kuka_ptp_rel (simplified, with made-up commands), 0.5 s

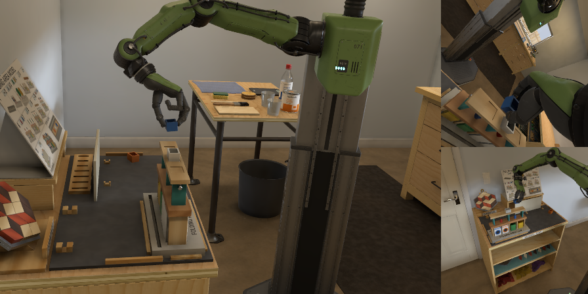R joints -51 116 57 88 15, 427 -501 295, 37 22 -90, -36 93 8, 26, tips 16 26 124, 21 68 125, 4 67 125, -10 40 67. Torso joints 839. Base. Camera 1698 -236 701, -94 -9 -34, -12 99 8

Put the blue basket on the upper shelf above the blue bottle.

PTP_REL {A1 0.31, A2 -0.01, A3 -0.22, A4 0.47, A5 0.25}
GRIP(11.9)
SET_torso({t1 -16.4})
